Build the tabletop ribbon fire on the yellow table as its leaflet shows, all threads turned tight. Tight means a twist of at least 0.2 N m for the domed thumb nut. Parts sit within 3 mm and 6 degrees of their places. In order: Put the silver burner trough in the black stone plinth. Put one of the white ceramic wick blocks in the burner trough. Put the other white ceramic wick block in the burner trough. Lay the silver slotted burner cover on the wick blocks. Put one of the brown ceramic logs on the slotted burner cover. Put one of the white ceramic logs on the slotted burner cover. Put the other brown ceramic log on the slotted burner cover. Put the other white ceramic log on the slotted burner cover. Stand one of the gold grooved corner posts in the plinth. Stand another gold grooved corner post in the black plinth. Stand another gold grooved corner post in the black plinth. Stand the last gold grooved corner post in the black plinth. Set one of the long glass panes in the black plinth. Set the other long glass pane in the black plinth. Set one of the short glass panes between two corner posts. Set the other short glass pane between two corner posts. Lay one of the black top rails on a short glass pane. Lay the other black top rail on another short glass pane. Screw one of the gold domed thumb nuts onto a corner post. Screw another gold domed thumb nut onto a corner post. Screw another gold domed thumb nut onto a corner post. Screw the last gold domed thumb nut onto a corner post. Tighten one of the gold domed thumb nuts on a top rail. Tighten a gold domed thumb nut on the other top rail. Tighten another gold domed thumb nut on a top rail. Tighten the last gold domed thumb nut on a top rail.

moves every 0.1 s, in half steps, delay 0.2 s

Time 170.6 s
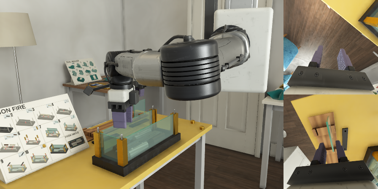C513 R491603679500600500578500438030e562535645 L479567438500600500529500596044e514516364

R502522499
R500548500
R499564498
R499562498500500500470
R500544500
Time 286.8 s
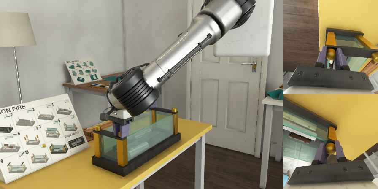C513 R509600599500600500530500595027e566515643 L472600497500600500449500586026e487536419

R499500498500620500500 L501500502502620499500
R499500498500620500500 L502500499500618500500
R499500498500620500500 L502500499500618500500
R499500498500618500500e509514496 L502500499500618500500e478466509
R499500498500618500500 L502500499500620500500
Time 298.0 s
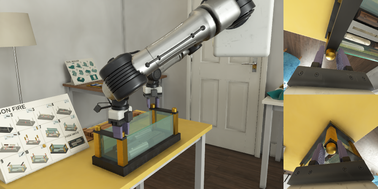C513 R510600598500600500587500549037e569518642 L473600497500600500521500598036e483530420

R498500501500382500500 L498500501500380500500
R500500500500382500500e482478503 L500500500500382500500e523530497
R500500500500388500463 L500500500500390500463
R498500501500430500500 L498500501501430502500
R500500500500474500500
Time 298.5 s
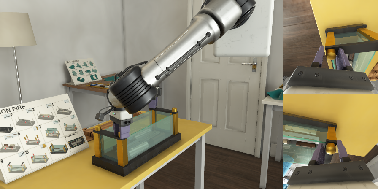C513 R509600599500600500502500600037e565513643 L472600497500600500425500567036e489538419

R502500499
hold
hold
R500500500500510500500 L501500502500508500500
R500500500500550500500 L501500502500550500500
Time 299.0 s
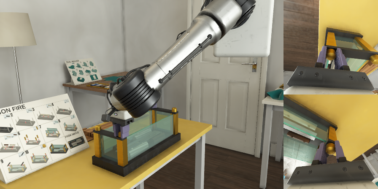C513 R509600599500600500497500600026e564513643 L472600497500600500423500563026e490539418

R500500500500594500500 L501500502500594500500e477470503
R500500500500614500500 L501500502500614500500
R499500498500618500500 L501500502500618500500
R500500500500620500500 L503500501500620500500
R499500498500620500500 L502500499500620500500e474466506
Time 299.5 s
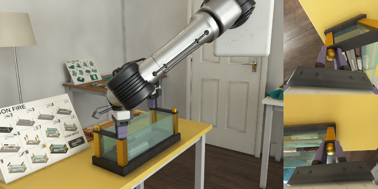C513 R509600599500600500570500572026e567517643 L472600497500600500491500600026e485533419

R500500500500618500500 L502500499500620500500
R500500500500618500500e509514496 L502500499500620500500
R500500500500620500500 L502500499500618500500
R499500498500620500500 L502500499500618500500
R499500498500620500500 L502500499500620500500e479468513
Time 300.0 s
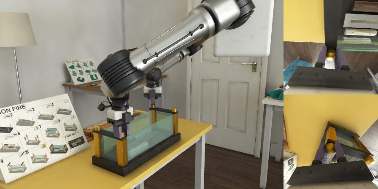C513 R509600599500600500595500469026e571521642 L472600497500600500586500552026e479524421

R499500498500618500500 L500500500500620500500
R499500498500620500500 L500500500500620500500
R499500498500620500500e510514493 L500500500500618500500e485468515
R499500498500618500500 L499500498501618502500
R499500498500618500500 L499500498501618502500
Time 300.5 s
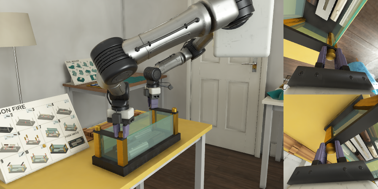C513 R509600599500600500514500401026e574527640 L473601497501600500584500446026e474516425

R499500498500620500500 L500500500501620502500
R500500500500620500500 L498500501501620502500e484468520
R499500498500618500500 L498500501500620500500
R499500498500618500500e511520491 L498500501501620502500
R499500498500620500500 L498500501501618502500
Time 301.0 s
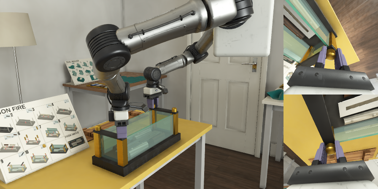C513 R509601599500600500418500443026e578533637 L473601497500600500489500401026e470508430

R499500498500620500500 L498500501500618500500
R499500498500618500500 L499500503500620500500
R499500498500610500511e511522485 L499500503500612500511e489470526
R499500498500570500500 L499500503500570500500
R499500498500526500500 L499500503500524500500
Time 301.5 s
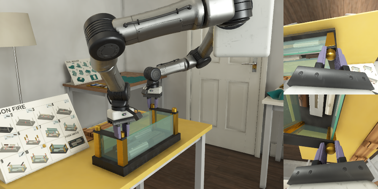C513 R509601599500600500415500553026e582539633 L473601497500600500404500471026e468501436

hold
hold
R500500500 L502500499500500500500
hold
L500500500
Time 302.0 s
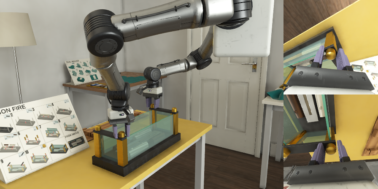C513 R509601598500600500418500557037e582540633 L472601497500600500403500475037e468500437

hold
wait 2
R500500500500454500500
R500500500500408500500 L500500500500492500500
R500500500500392500500 L500500500500450500500
R500500500500390500500 L500500500500406500500
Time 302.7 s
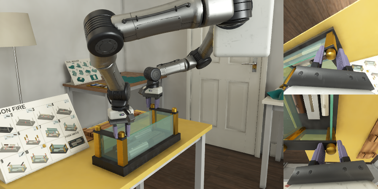C513 R509601598500600500404500527037e581538634 L472601497500600500404500473037e468500436

R500500500500390500500e485472515 L502500499500386500500
R501500502500390500500 L500500500500382500500
R501500502500390500500 L498500501500380500500e509524481
R502500499499390498500 L500500500500380500500
R500500500500390500500 L500500500500380500500
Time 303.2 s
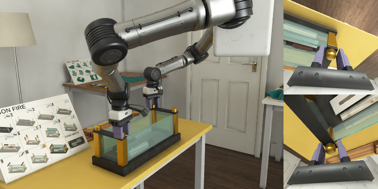C513 R510601598500600500435500424037e577531638 L472601497500600500482500402037e470507431

R498500501500392500500 L500500500500382500500
R500500500500390500500 L500500500500382500500
R500498500500390500500e484478509 L500500500500382500500e513526486
R500500500500390500500 L500502500500382500500
R498500501500390500500 L500500500500380500500
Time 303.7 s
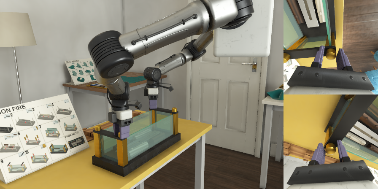C513 R509601598500600500531500405037e574526640 L472600497500600500580500440037e474515425

R500500500500390500500 L502500499500380500500e516528487
R502500499500390500500 L500500500500382500500
R500500500500390500500 L498500501500380500500
R500500500500392500500 L500502500500380500500e518528490
R500500500500390500500 L502502499500382500500
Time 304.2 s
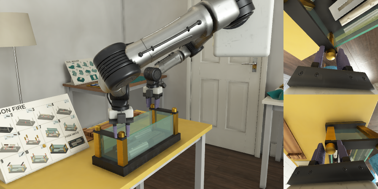C513 R509601599500600500597500477037e571522642 L472601497500600500589500546037e478523422

R498498501500390500500 L500500500500382500500
R500500500500390500500e483480505 L500500500500380500500e518530492
R500500500500390500500 L500500500500380500500
R500500500500390500500 L500500500500382500500
R502500499500390500500 L500500500500382500500e524530494
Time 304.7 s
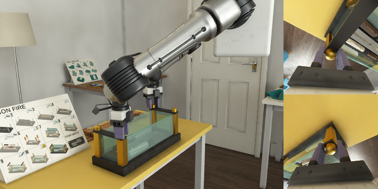C513 R509601599500600500577500564037e567517643 L472601497500600500509500600037e484531420

R502500499500390500500 L500500500500382500500
R498498501500398500463 L500500500500388500463
R498500501500436500500 L500502500500430500500e514516498
R500500500500476500500 L500500500500474500500
L498498501501496502500
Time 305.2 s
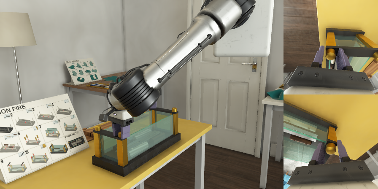C513 R510601599500600500497500600037e564513643 L473601497500600500423500564036e489539419

hold
hold
hold
hold
R500500500500508500500 L501500502500508500500
R500500500500550500500 L501500502500550500500
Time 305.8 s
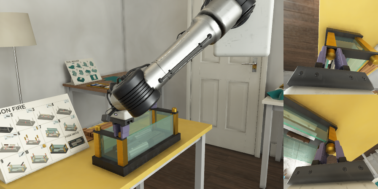C513 R509601599500600500497500600026e564513643 L472601497500600500422500563026e489539419

R500500500500594500500 L501500502500594500500
R500500500500614500500 L501500502500616500500e473468503
R500500500500618500500e510514498 L501500502500620500500
R499500498500620500500 L503500501500620500500
R499500498500620500500 L503500501500618500500
